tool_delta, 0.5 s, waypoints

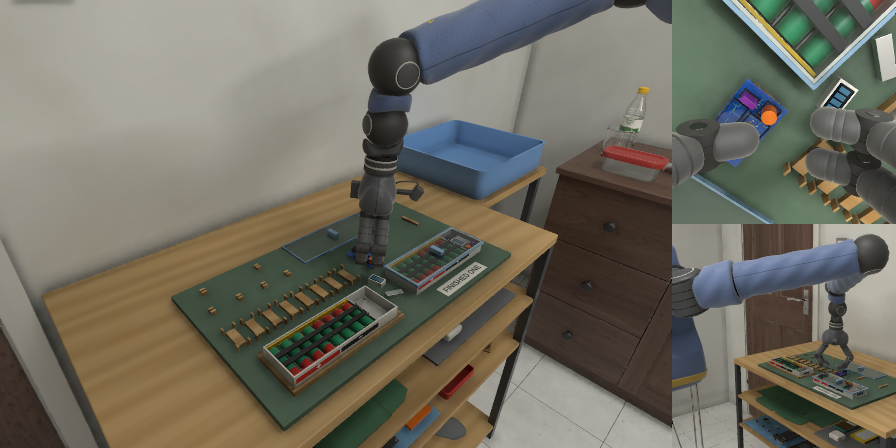R 71 469 693, -6 100 -5, -12 -6 -99, 32, tips 0 -28 160, 15 26 160, -15 26 161. Base. Camera 520, 0 50 87, 100 -1 0

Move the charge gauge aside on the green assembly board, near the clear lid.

R507531500484479442501t500499499i500501500m500501500 B500500500
